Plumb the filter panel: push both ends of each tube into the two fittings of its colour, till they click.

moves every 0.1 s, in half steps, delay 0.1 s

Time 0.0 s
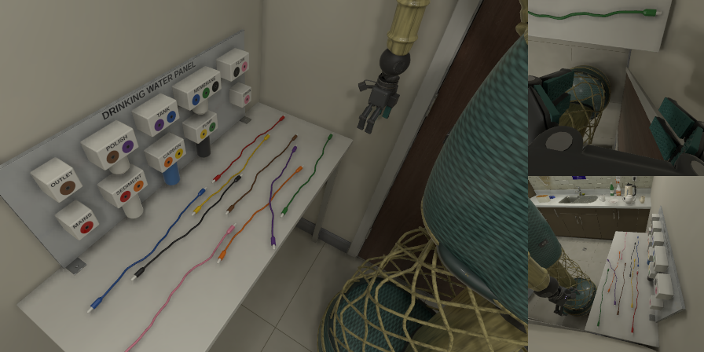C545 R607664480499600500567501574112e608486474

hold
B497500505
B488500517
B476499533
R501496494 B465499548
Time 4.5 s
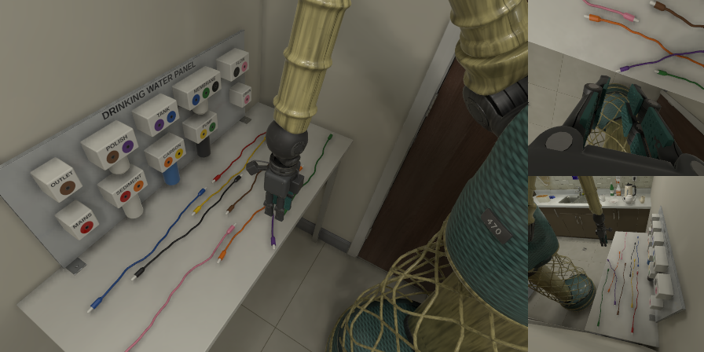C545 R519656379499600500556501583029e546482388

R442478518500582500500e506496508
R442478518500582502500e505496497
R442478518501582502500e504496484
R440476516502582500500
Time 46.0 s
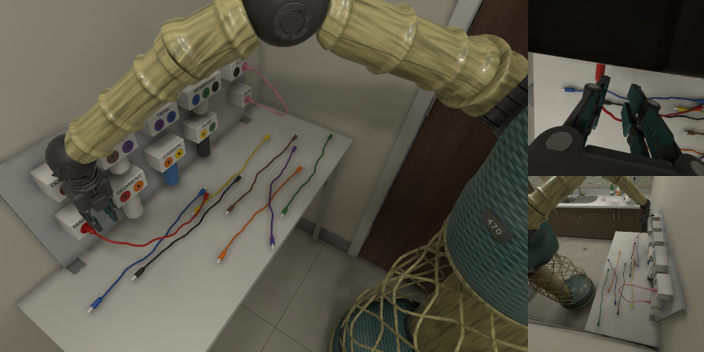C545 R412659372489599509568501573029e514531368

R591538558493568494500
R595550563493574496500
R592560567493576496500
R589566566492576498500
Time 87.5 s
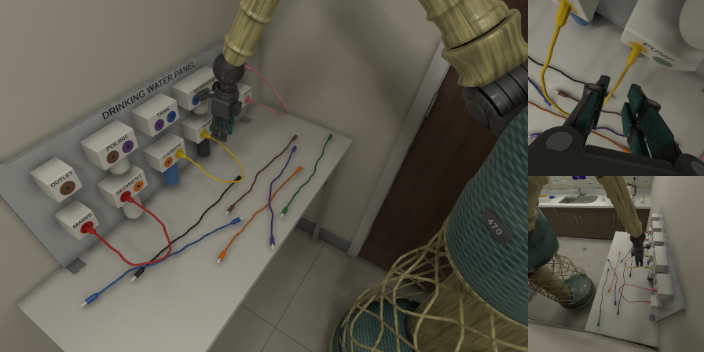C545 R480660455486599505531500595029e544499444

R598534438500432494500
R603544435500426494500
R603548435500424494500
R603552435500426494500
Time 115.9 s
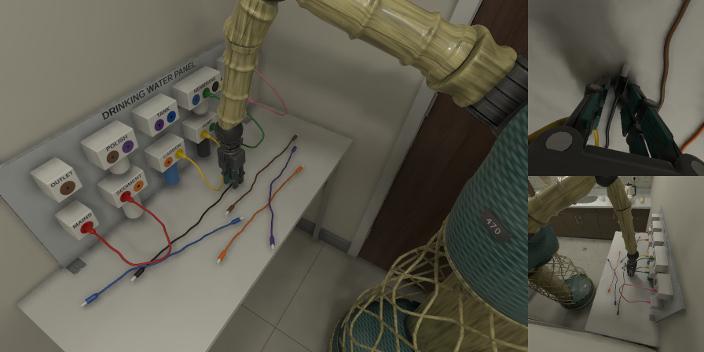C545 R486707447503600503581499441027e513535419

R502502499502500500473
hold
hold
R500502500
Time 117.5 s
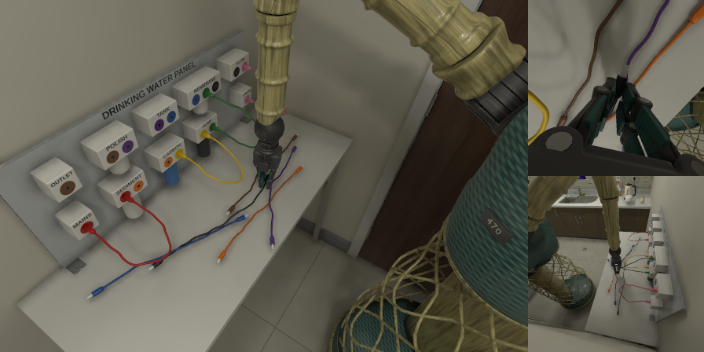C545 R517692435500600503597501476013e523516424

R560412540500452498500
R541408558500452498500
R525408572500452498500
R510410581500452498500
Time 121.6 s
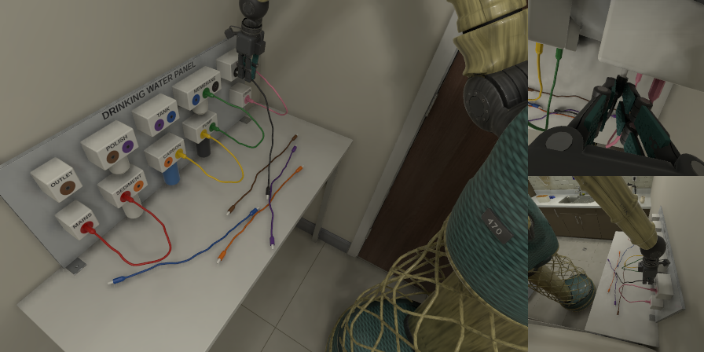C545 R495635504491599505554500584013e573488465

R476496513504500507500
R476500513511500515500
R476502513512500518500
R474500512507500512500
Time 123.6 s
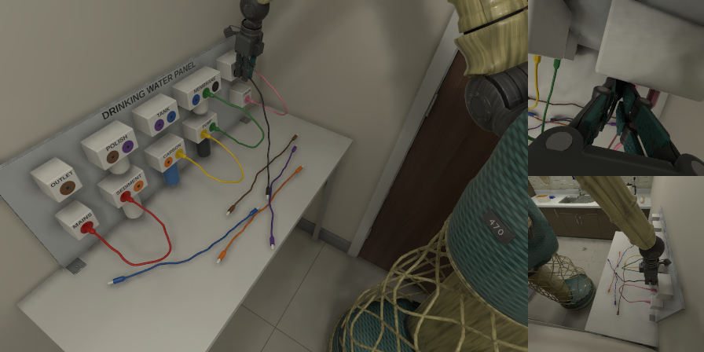C545 R493636506486599509554500584013e572489464

hold
R481498512
hold
hold
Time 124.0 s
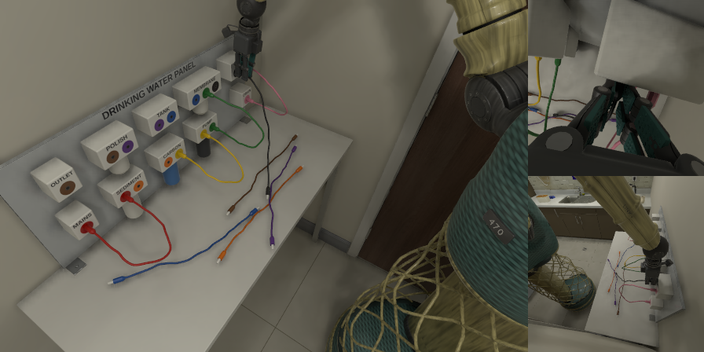C545 R493635506489599507554500584013e572490466

R488498505
R496498501503502503510
R498498500503502503509
hold
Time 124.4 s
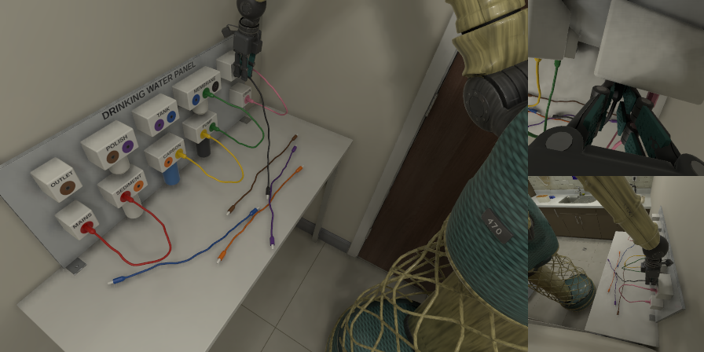C545 R492635506488599508554500584022e572489465

hold
R503498497500500500500
R510500494499500498500
R517500490496500493500e512500509
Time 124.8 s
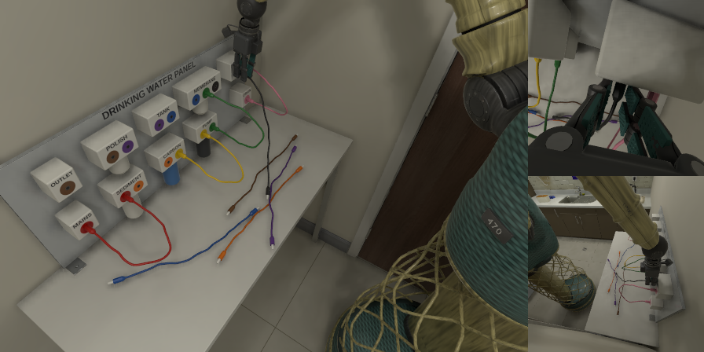C545 R492635506488599508554500584022e572488464

R522500487494500492500e512500509
R522500485494500492500e507500506
R522500485494500490500e505500503
R520500486496500491500
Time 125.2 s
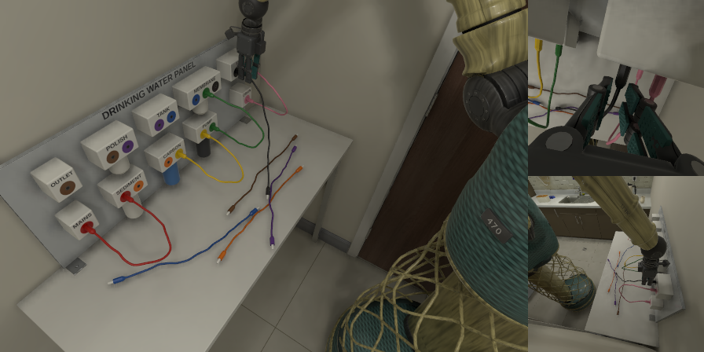C545 R497636503494600504554500584022e574488465

R512500493497500495500
hold
hold
R500498498500500500478
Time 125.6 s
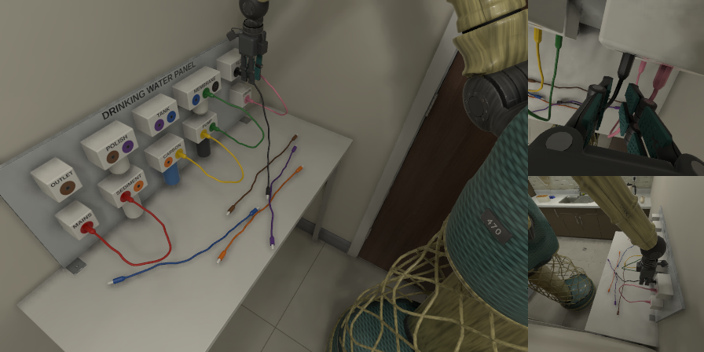C545 R499636502497600502554500584022e574488466

hold
hold
hold
hold
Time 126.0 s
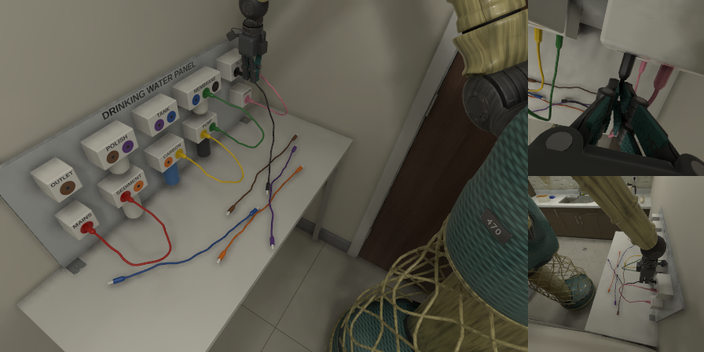C545 R499636502497600502554500584005e574488466

hold
R495500503
R490504508
R485504511
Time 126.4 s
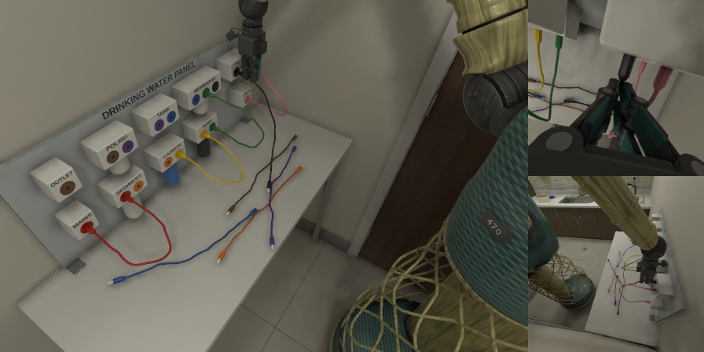C545 R499636502497600502554500584005e574489466

R482502512
R482502512
hold
R483502510
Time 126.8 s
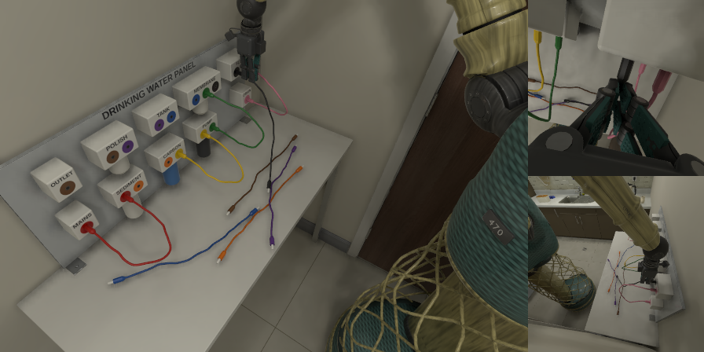C545 R498636503498600501554500584005e573490467

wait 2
R481504512
R478504513
R478502513
R478500513
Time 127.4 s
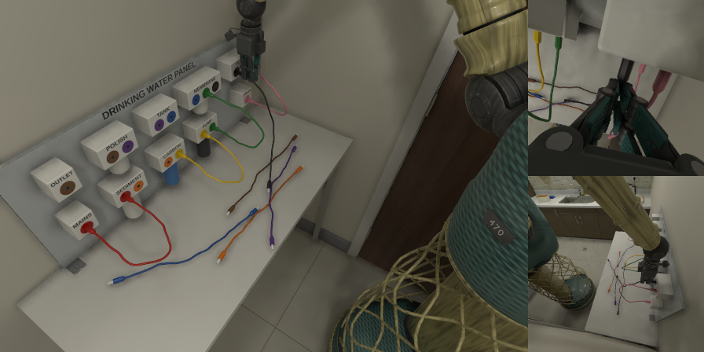C545 R498636503498600501554500584005e572491467

hold
R478502513
hold
hold
R488498507
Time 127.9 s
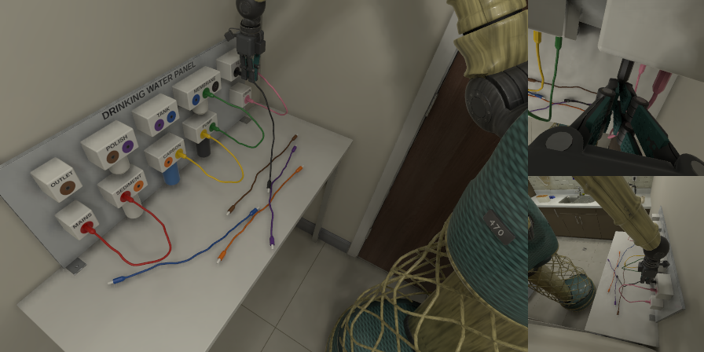C545 R498636503499600501554500584005e572491467

R497496503503500505521
R499496504
hold
hold
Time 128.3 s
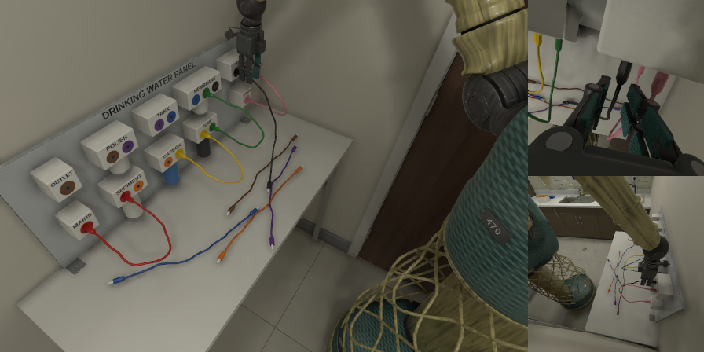C545 R497636503497600502554500584026e573489466

hold
R501498496
hold
hold
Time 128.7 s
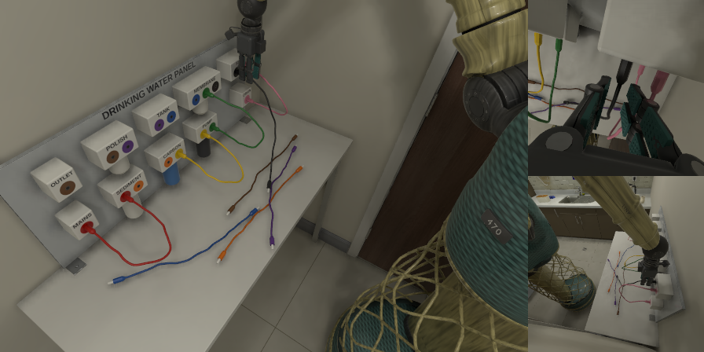C545 R498636503497600502554500584027e574489466

hold
R503488495500500500503
R506478491
R511470482500496498500
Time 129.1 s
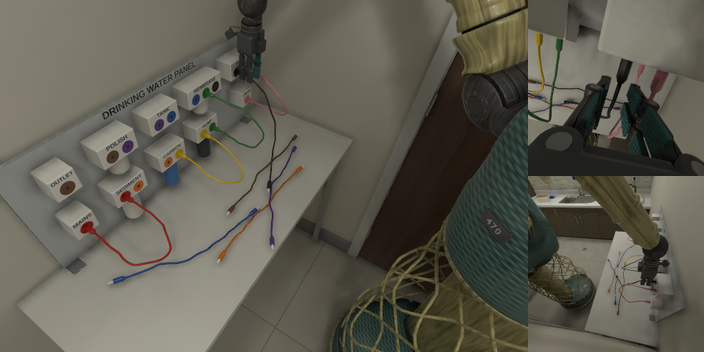C545 R498634503497600502554500584030e574489466

R516468471499490498500
R521476458497482495500
R524488446496472493500e504478474
R527512433497460489500
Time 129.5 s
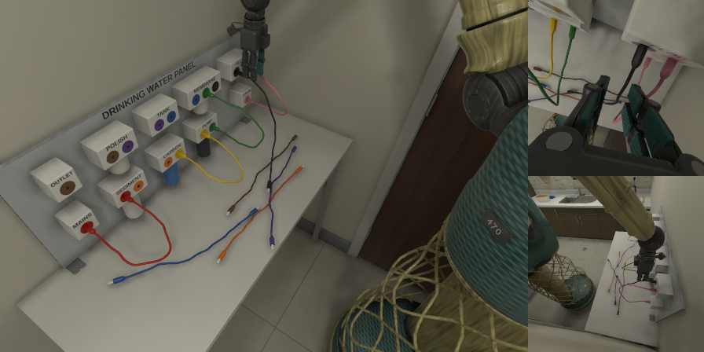C545 R502629496499600500545500589030e578484463

R530534421496450484500
R534552416496440483500
R538562415496434483500
R539568413499430479500
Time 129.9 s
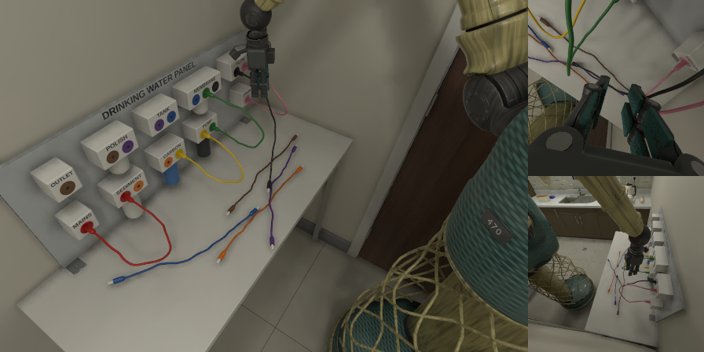C545 R508637479510600500506499600030e574483459

R539568413503428480500
R534570414505426481500e421522445
R534570416507426481500e410526424
R527574418511426482500e395532393
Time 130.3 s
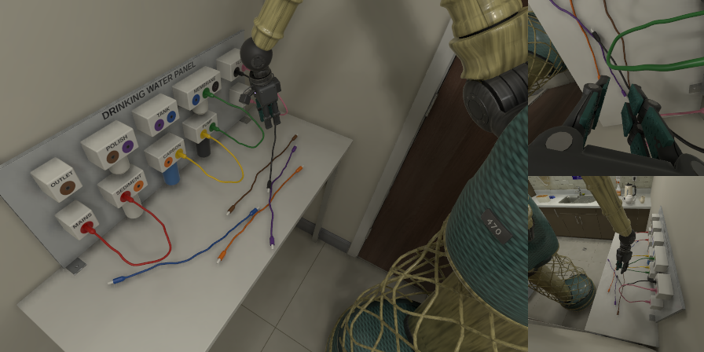C545 R516652460521597512453500588030e560488450

R518580422512428485500e387544368
R508586428514430487500e390560371
R500590436513434491500e400574382
R493590453512442493500e407584369
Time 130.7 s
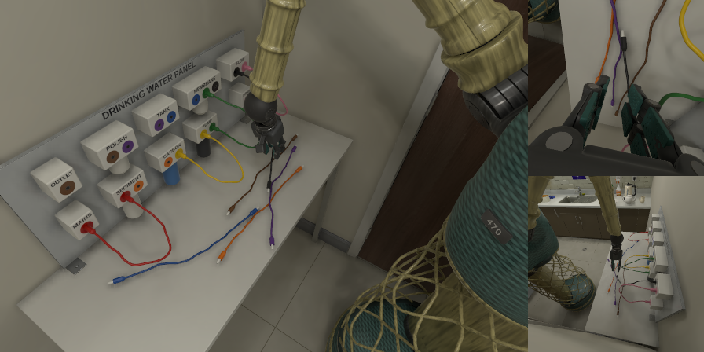C545 R519670444520592534414500551030e536498424

R491588469512450495500e421588381
R490574481509460498500e442580403
R494558492504472499500
R496538501504484501500
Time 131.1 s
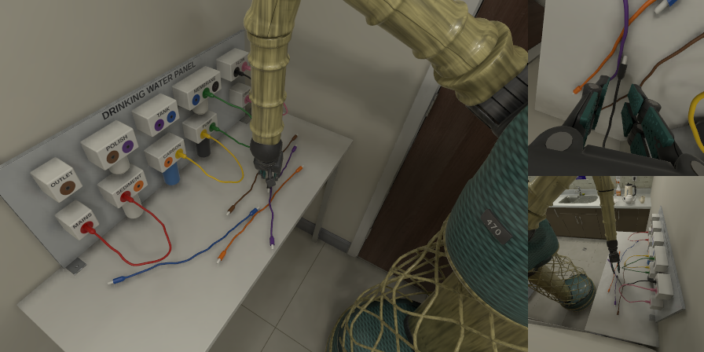C545 R518688438509588546402501519030e519516400

R497522503502492500500
R498510501500496500500
R500502502
hold
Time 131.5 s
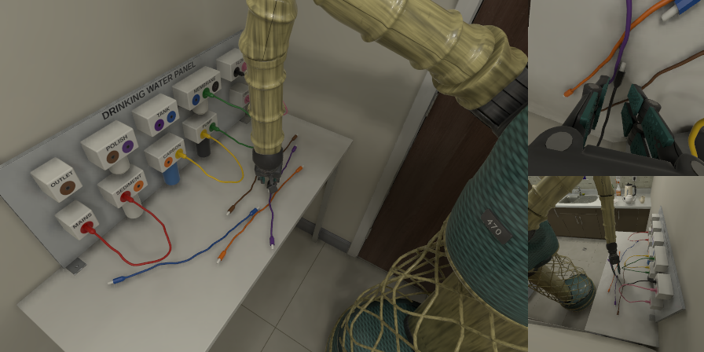C545 R517693439507588547401501513030e515524392

hold
hold
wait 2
R500500502
hold
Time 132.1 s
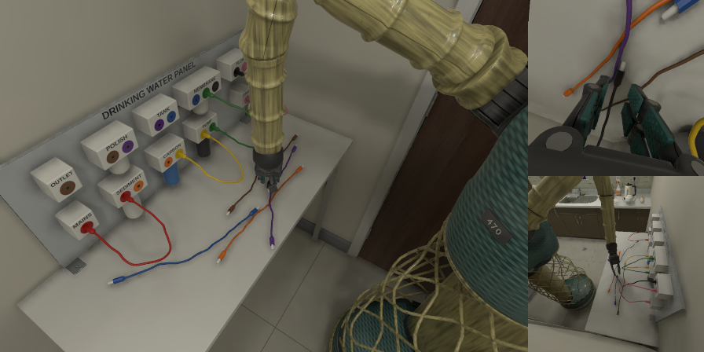C545 R517693439506588547401500513030e515523392

hold
hold
R505524514498500501497
R507546529493500502500
R507548531
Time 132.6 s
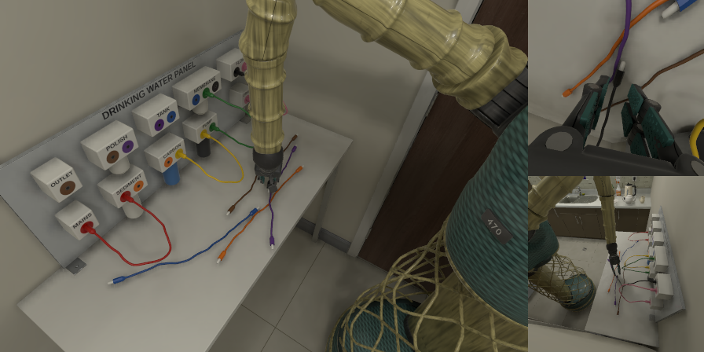C545 R517695440506588547401500513028e514525394

R503536521
R502518507
R502502499
hold
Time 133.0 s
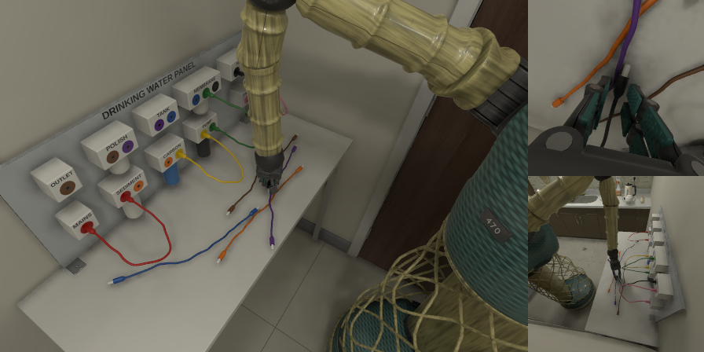C545 R518703445506589545401500513027e511532401

R502500500500500500473
R500500502
hold
R500498498
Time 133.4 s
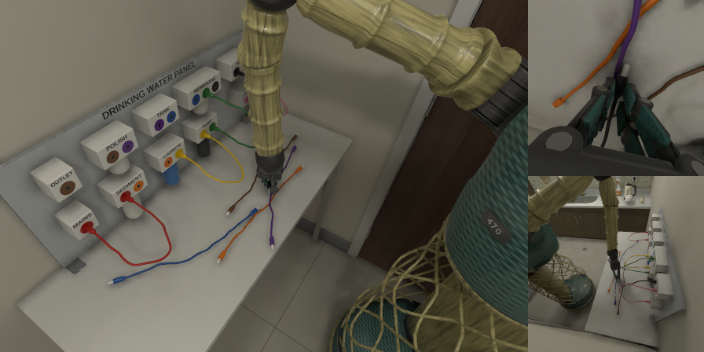C545 R518703445506589545401500513013e511532402

hold
hold
hold
R499488496498502500500
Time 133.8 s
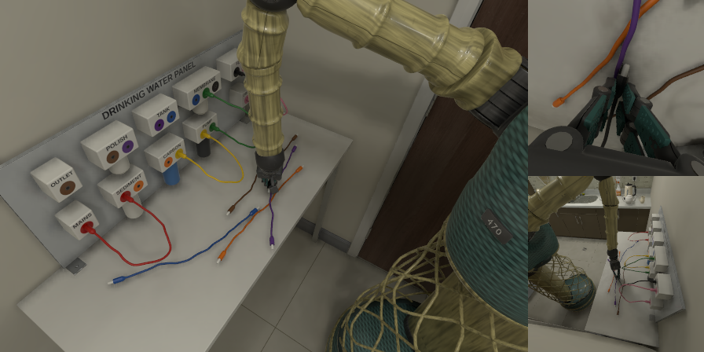C545 R518703445506589545401500513013e511532401

R498474491498508500500
R497452487496518501500e518454478
R498434485495528503500e535428525
R495420488493538504500e555408586
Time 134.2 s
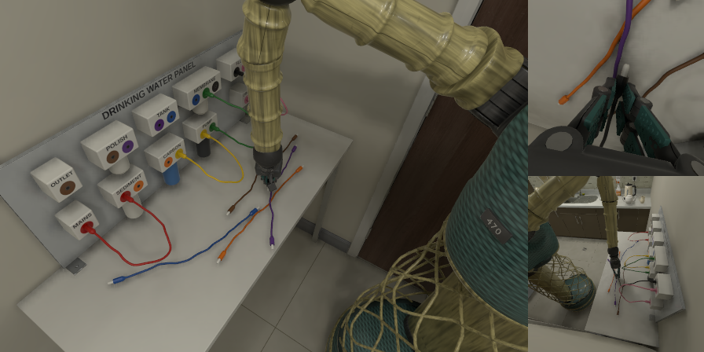C545 R518697444508590543402500519013e513527398

R496414493489544503500e569404612
R494404499486554505500e580402609
R493392502488564507500e590404591
R490386508487572509500e601408590
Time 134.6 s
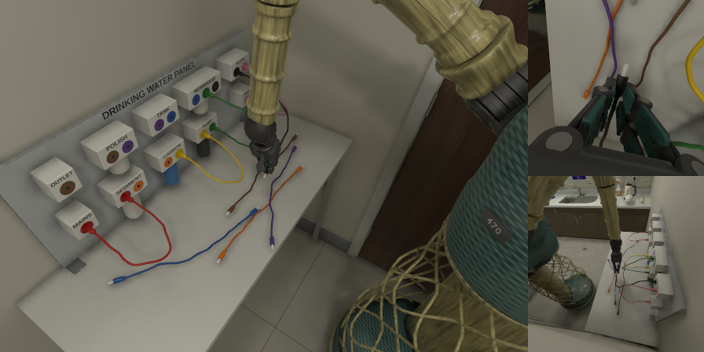C545 R517679442517593531413499550013e527506416

R490384516486576513500e612416596
R487386526488578515500e617424594
R485392533492578516500e612434572
R479402540496578517500
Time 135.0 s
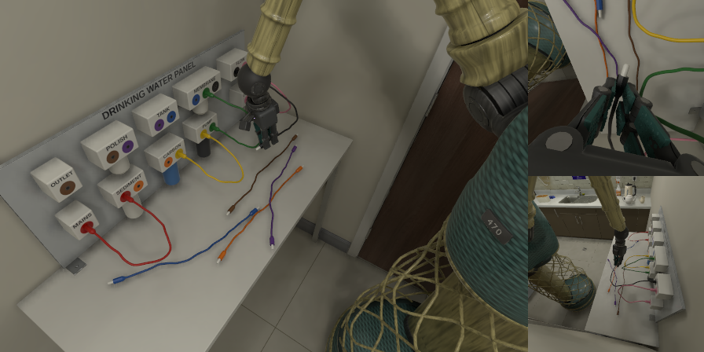C545 R514654445520597511453500588013e551487436

R474414547498574518500
R463434557500570516500
R452456568502568517500
R441478572502560515500
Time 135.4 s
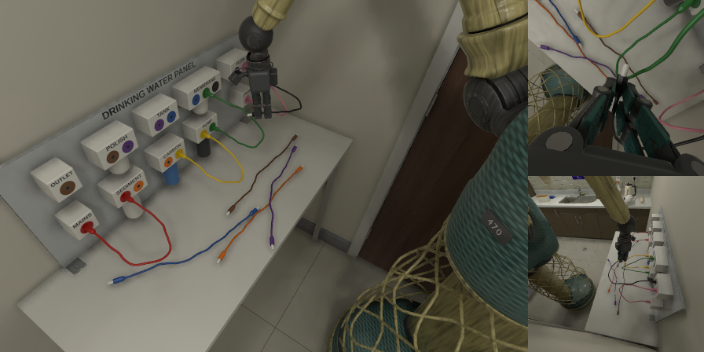C545 R508635455509600499506500600013e568478443

R431494567505552512500
R433502559506542510500
R439502544506530508500
R455502532505520505500
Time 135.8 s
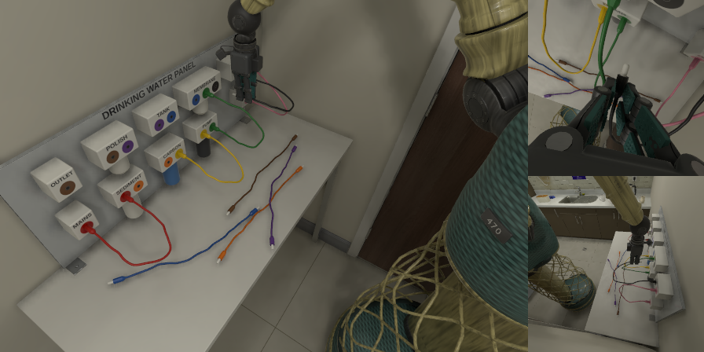C545 R495633470501600499545500589013e564481443

R472500520503510505500
R485500511
hold
R500500498500500500500
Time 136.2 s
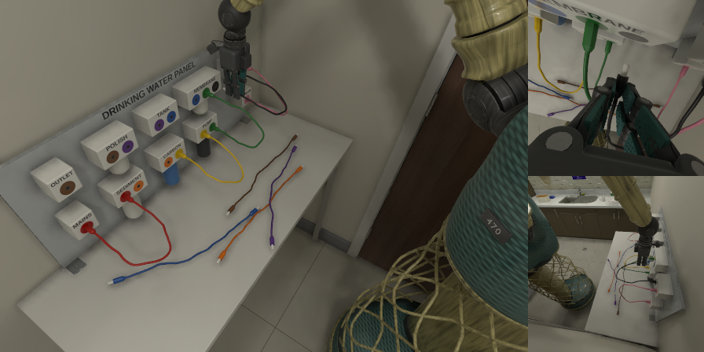C545 R487634475498600501554500584013e560484443

hold
hold
hold
hold
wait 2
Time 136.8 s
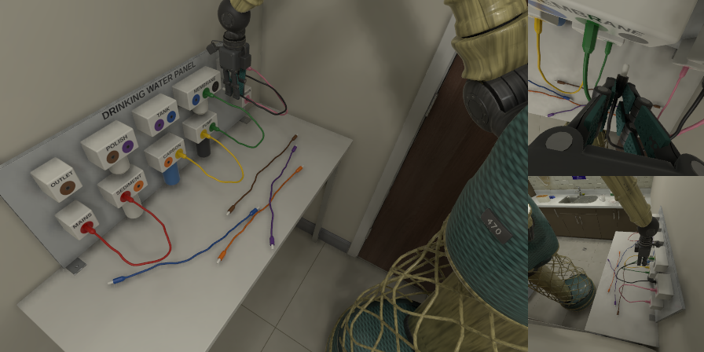C545 R487634475498600501554500584013e560484443

R496502499503500503500
R489506501504500507500
R484504504504500507500
R483502508
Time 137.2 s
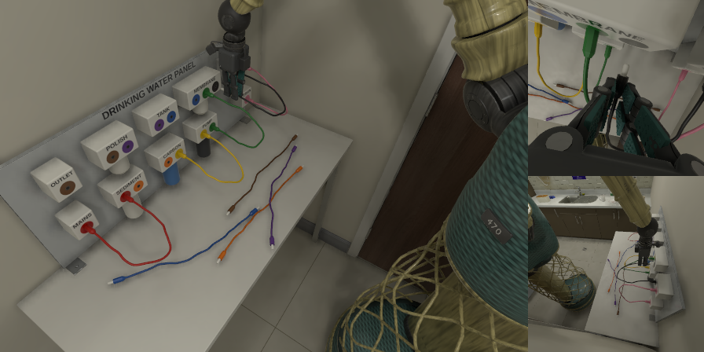C545 R486635475495600503554500584013e559484443

R481500512
R478498513e494512515
R481498512
R483498510
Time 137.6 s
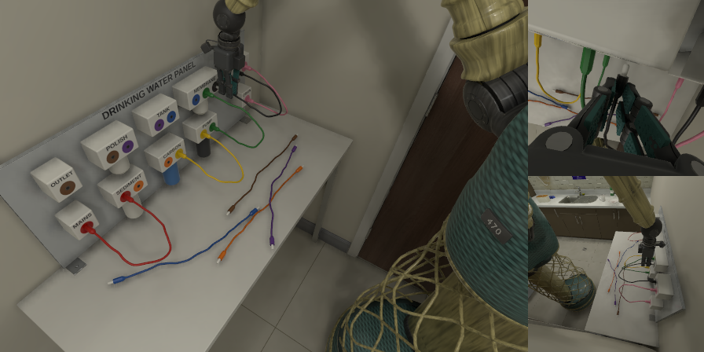C545 R481635478494600504554500584013e557486444

R483496510499500498500
R481496512497500495500
R476498514
R476500514503500505500
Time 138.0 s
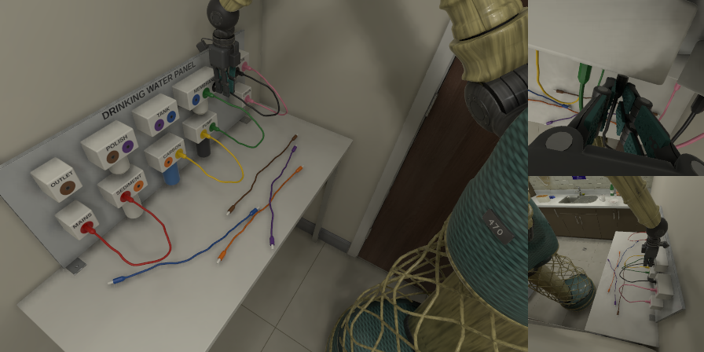C545 R479635480497600502554500584013e556489446

R478502513509500515500
R478504513512500518500
R478502513508500510500
R478498515501500502500
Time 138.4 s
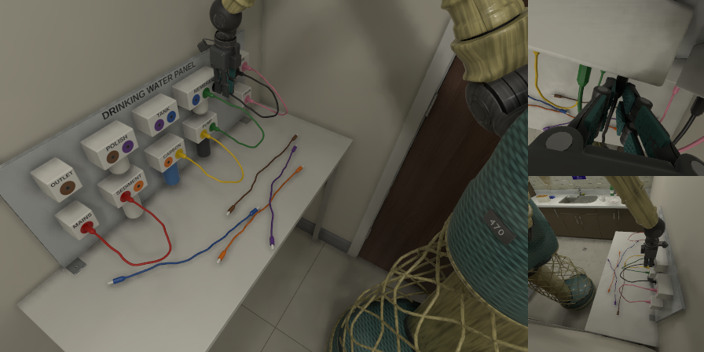C545 R479635480492600505554500584013e555488445

hold
R476498513
R479498509503500505500
R481498510
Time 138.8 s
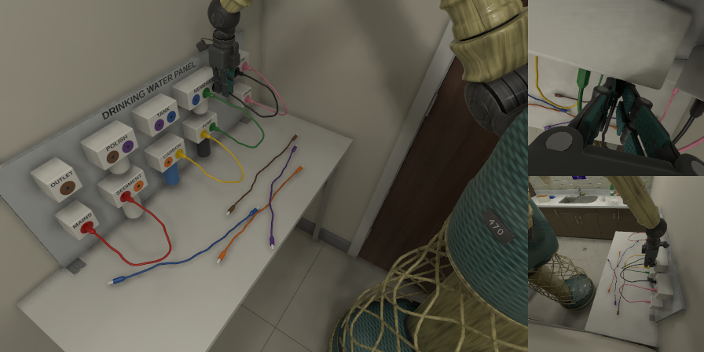C545 R478635480494600504554500584013e555489446

hold
R483496510500500500500
R483494510497500495500
R483494510497500497500
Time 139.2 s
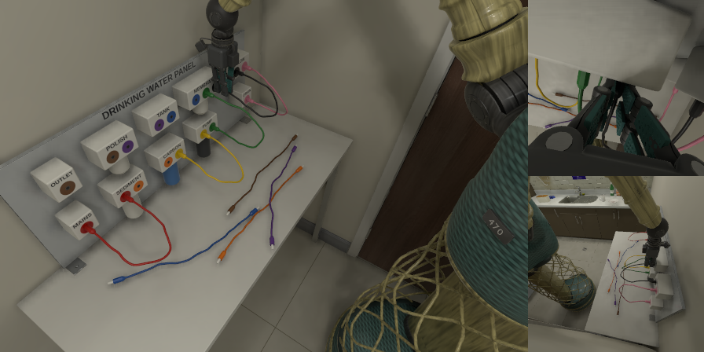C545 R478635481496600503554500584013e555489446

hold
R483500508504500507500
R483504508511500515500
R483506508514500520500
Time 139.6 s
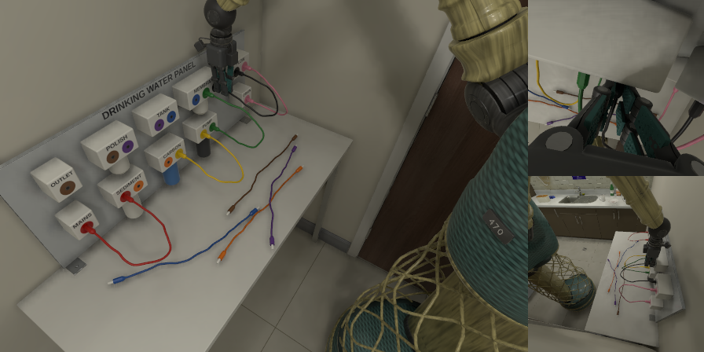C545 R478635481497600502554500584013e555490447

R483506508512500519500
R483502510504500507500
R482498512497500497500
R481498512497500495500
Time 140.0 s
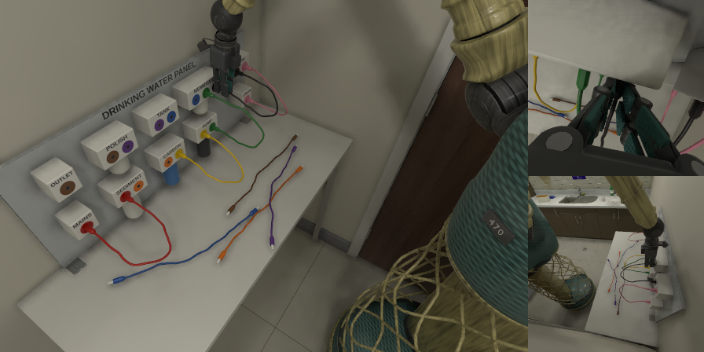C545 R477635481491599506554500584013e555488444

R481500512500500500500
hold
R481500512
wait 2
R490500506
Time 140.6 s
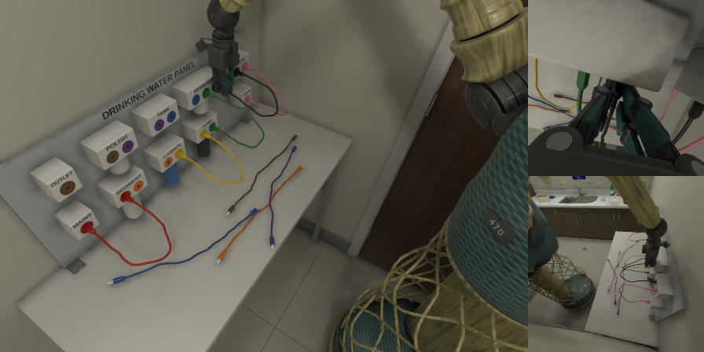C545 R477635481493600505554500584013e555489446

R498500501501500504510
R498500500501500502508
hold
hold
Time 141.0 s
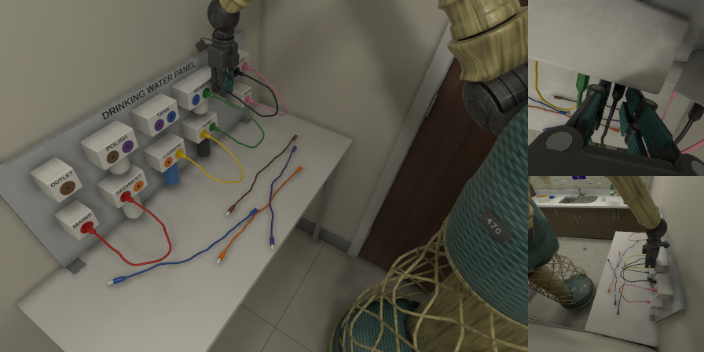C545 R477635481493600505554500584021e555488445

R505496497
R512498495498500500500
R517500490497500497500
R519502488497500495500
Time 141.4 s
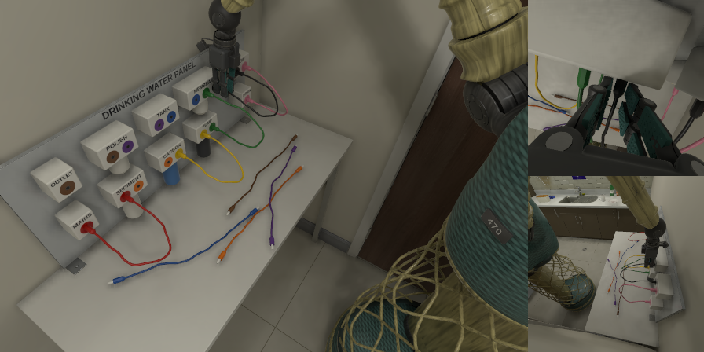C545 R478635480493600504554500584021e556488445

R518500488499500496500
R520500486497500495500
R519500488497500495500
R512500493
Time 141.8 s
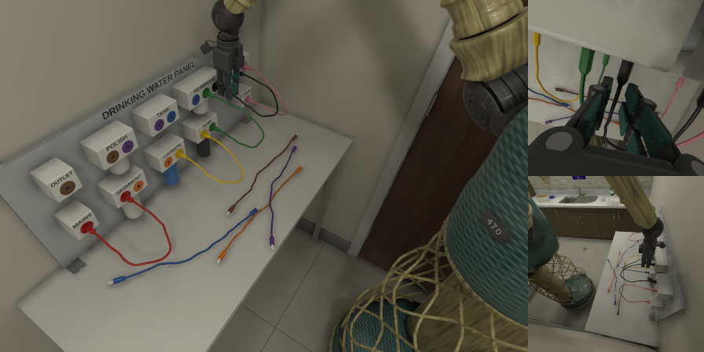C545 R482635478496600502554500584021e557487445

hold
hold
R500498498500500500479
hold
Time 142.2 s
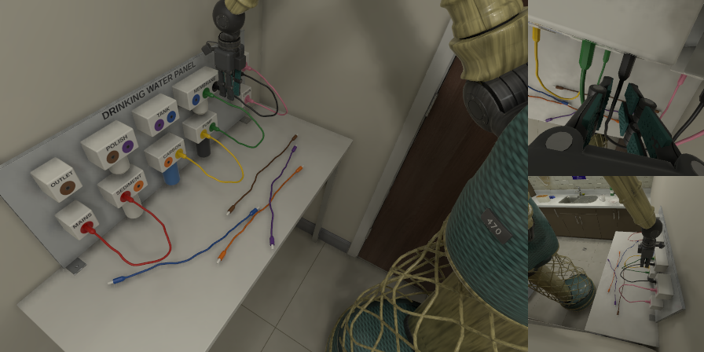C545 R483636477497600502554500584021e557486445

hold
hold
hold
hold
R495502503
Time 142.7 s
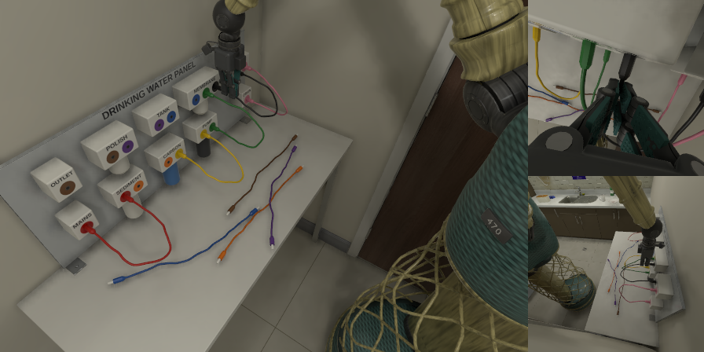C545 R483635477497600502554500584005e557486445

R490504508
R485504509
R483504510
R485504511
